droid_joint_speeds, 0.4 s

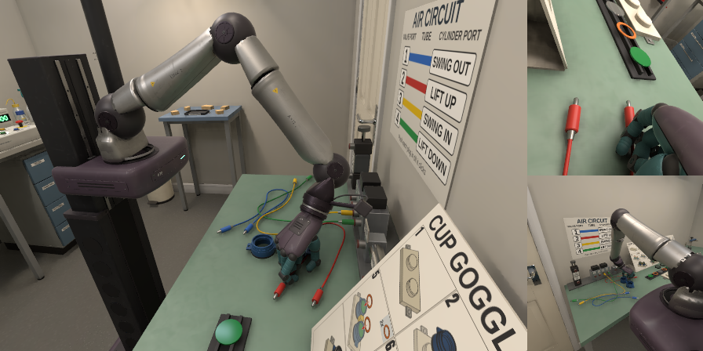R joints -5 64 -17 79 -18 60 139, 535 -159 -4, 5 -3 -100, -65 -76 -1, 14, tips 17 26 106, 17 67 108, 7 43 74, -10 40 66, -21 39 60. Torso joints 757. Base. Camera 585 -603 454, -23 87 -43, 97 22 -7

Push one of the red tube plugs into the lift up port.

[0.16, 0.09, -0.04, -0.42, 0.25, 0.48, 0.17, 0.85, 0.000, 0.000, 0.000, 0.000, 0.000, 0.000, 0.000, 0.000, 0.000, 0.000, 0.000, 0.000, 0.000, 0.000, 0.000, 0.000, 0.000, 0.000, 0.000]
